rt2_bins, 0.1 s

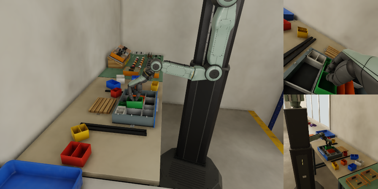R 231 -420 110, 10 4 -99, 15 -99 -2, 0, tips 20 47 149, 31 63 150, 8 65 149, -13 52 67. Base. Camera 1214 -26 653, -85 -30 -43, -35 94 4

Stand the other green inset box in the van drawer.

0 128 128 126 126 123 128 254 128 128 128 128 128 128 128 128 128 128 128 128 128 128 128
